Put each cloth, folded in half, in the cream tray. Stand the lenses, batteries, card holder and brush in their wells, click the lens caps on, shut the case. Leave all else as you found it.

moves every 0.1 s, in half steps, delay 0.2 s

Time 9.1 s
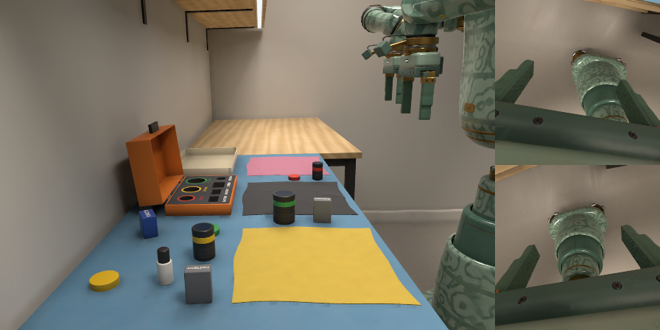C515 R612529534501600500510500599110e618460605 L591530451501600501510499599110e627469389

hold
R496500505500504500500 L500500507500496500500
R492500513500512500493 L496500519500488500493
R486502522500520500500 L492500535500478500500
R479502529500526500495 L490500546500472500495
R475502534500530500500 L489500551500468500500
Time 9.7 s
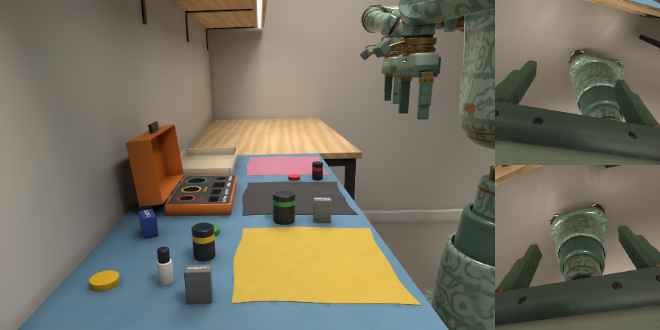C515 R611530536501600500516499599103e618460606 L591530454501600501504499600103e626470391

R475500534500530500496 L490500553501466502496
R475500534500530500500 L489502554501466502500
R475502534500532500495 L489502554500468500495
R475502534501532502500 L489500551500468500500
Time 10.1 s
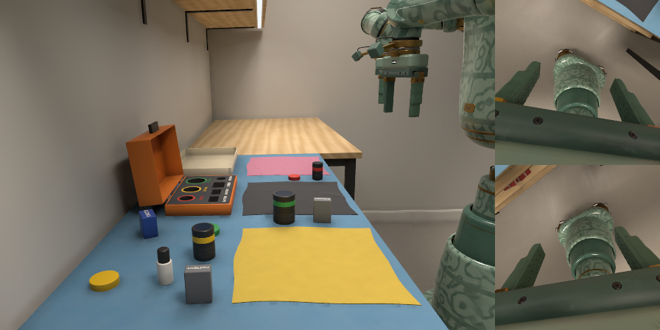C515 R606530543501600500537500593094e621461611 L588531465501600501480500598094e618472398

R475502534501530502495 L489500551501466502495
R477500533500530500500 L489500551501466502500
R477502533500530500496 L489502554501468502496
R475502534500530500500 L489502554501468502500
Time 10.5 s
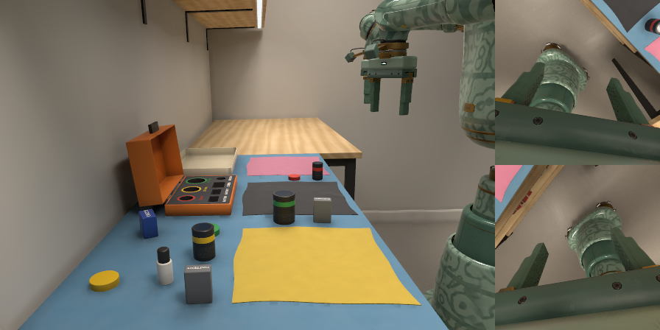C515 R600531551501600500558499582084e625462616 L586531476501600500456500590084e611475408

R475502534500530500495 L490502553500466500495
R475502534501532502500 L489500551500466500500
R475502534501532502495 L488500552501468502495
R475502534498530501500 L489500551501468502500
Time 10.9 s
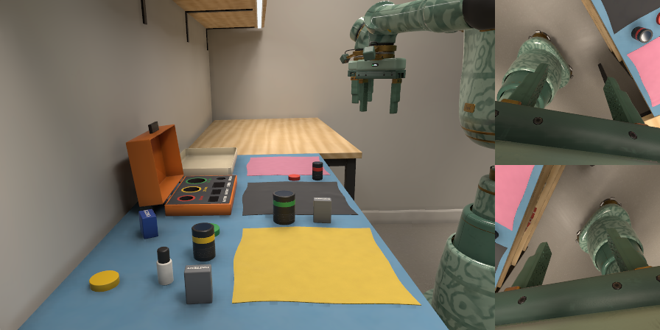C515 R595531558501600500575499566075e627463620 L583532488501600500435501576075e606477418

R477502533498530501496 L490500553501468502496
R477500533500530500500 L489500554501468502500e489516554
R474500533501530502495 L488502552501466502495
R474502533501530502500 L489502551501466502500
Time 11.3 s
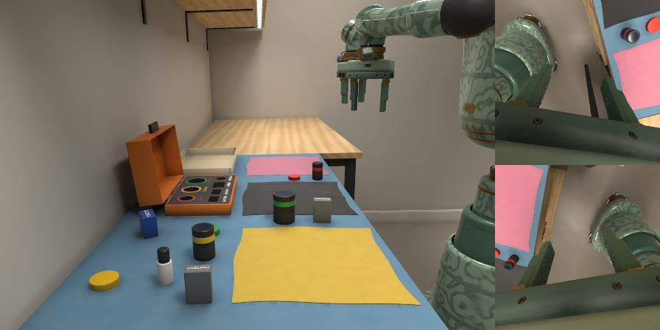C515 R590532565501600499588500547066e630464623 L580532499500600500418500558066e602479429

R477502533500532500495 L489500551501468502495e489496551
R478502535500532500500 L490500553500468500500e490492553
R475502534500530500496 L489500551500466500496e493494553
R475500534500530500500 L489500551501466502500e498496553
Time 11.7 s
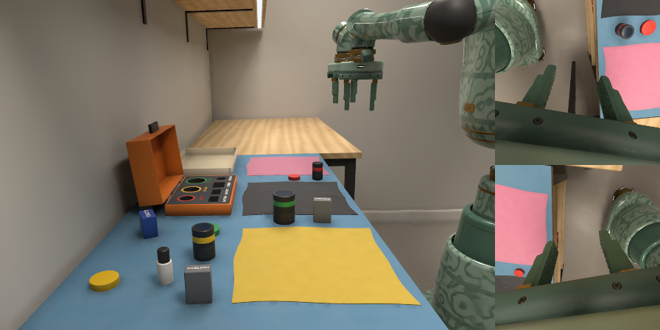C515 R584532572501600500597500525056e632465625 L578532510500600500407500536056e600481441

R477500533501530502500 L488500552501468502500e499496554
R479500529501526502500 L490500546501472502500e501496548
R483502521500520500500 L494500533501480502500
R491500511500512500500 L496500519501488502500
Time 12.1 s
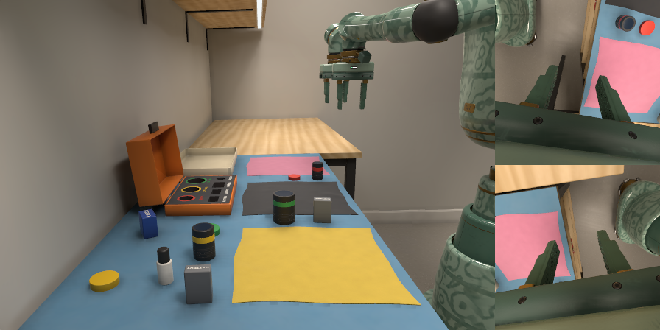C515 R579533580500600500600500503052e633465626 L575533521501600500401501511052e599480453

R499500503500504500497 L499500506501496502497
hold
hold
L502498499500500500500
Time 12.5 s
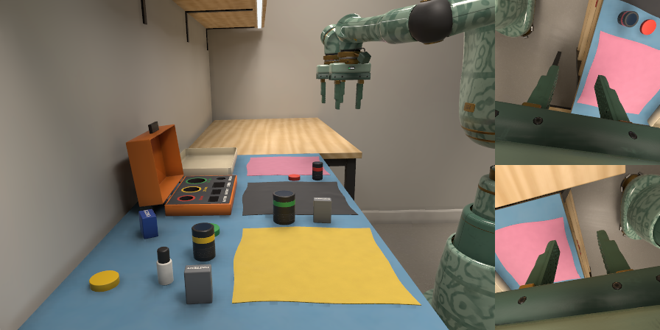C515 R577533582501600500600499496049e633466626 L574533525500600500400500504049e600480458

hold
hold
L501500502
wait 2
R502498499
hold
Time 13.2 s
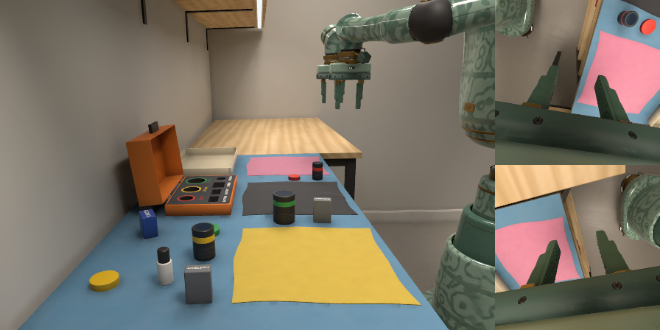C515 R577533582500600500600500496049e633466626 L574533525500600500400500504049e600480458

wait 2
R500498500 L500498500
Re501506502 Le497500499
R502498499e501508504 L502498499e496502498
Re501508504 Le493506497
R500496500501500502500e499508506 L502496499e493508497
Re499512506 Le492510498
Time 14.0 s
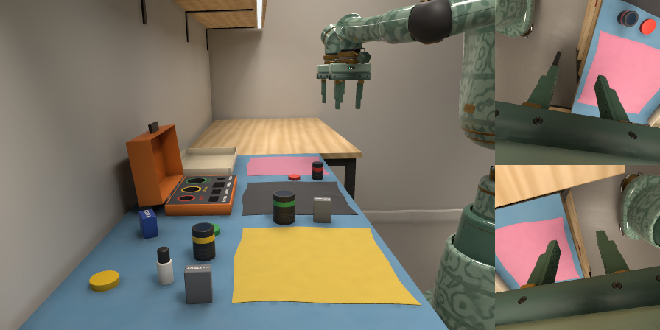C515 R577533582501600500600499496049e633467626 L574533525500600500400500504049e599480458

Re497512507 Le489510498
R502498499e497514507 Le489512498
Re497516507 Le489514498
Re497518507 Le486514497
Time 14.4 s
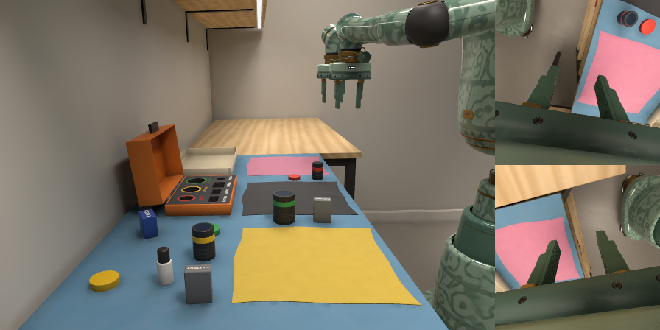C515 R577533582500600500600500496049e633469628 L574533525500600500400500504049e597482457

Re495520506 Le484516499
Re495522506 Le484516499
R502496499e495520506 L502498499e484516499
Re495522506 Le484516499
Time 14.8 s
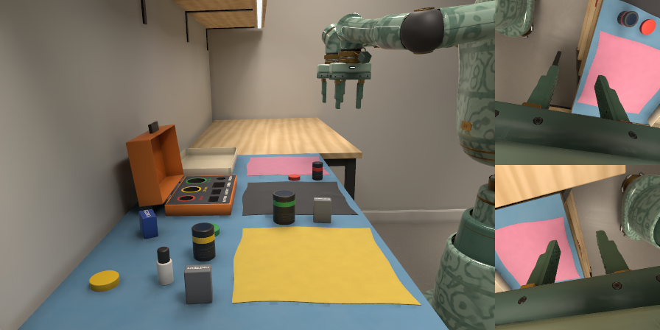C515 R577533582500600500600500496049e632473629 L574533525500600500400500504049e594485457

Re495522506 Le486516500
Re495520506 Le486516500
Re493522505 Le484516501
Re492524506 L502500499e484516501
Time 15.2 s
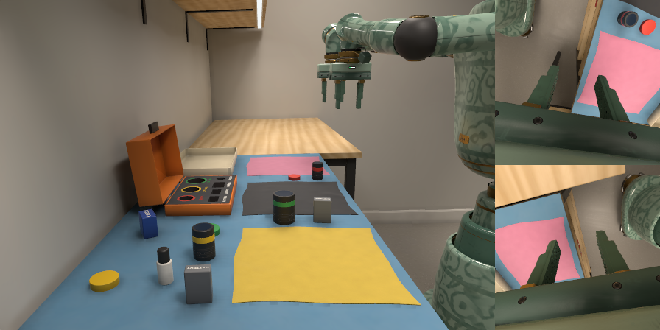C515 R577532582500600500600500496049e631478630 L575533525500600500400500504049e591489456

Re493524505 Le484516501
R503500501e493522505 L502500499498500501500e485516503
Re493522505 Le485516503
Re491524504 Le485516503
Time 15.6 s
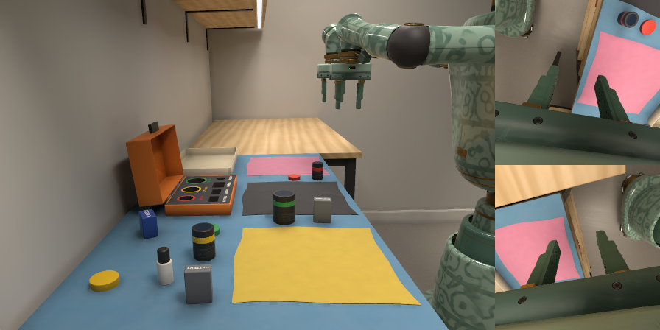C515 R577532582500600500600500496049e629483632 L574533525500600501400500504049e588493456

Re490526502 L500500500e485516503
Re490524502 Le485516503
R502500499e491522501 Le487516502
Re491518501 L502500499e490514502
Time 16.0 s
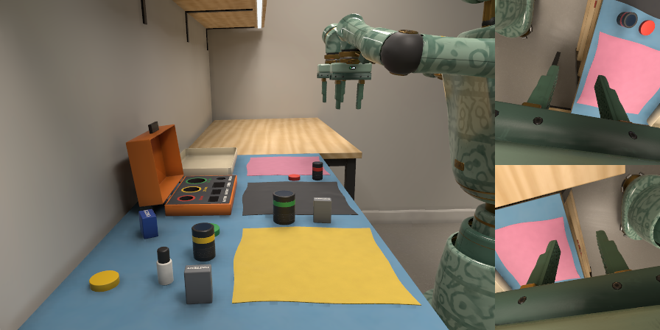C515 R577533582500600500600500496049e628488633 L574533525499600500400499504049e585496457

Re494514502 Le492510503
R502500499e496512501 Le494508502
R500502500e496510501 Le494506502
R500502500e496510501 L500502500
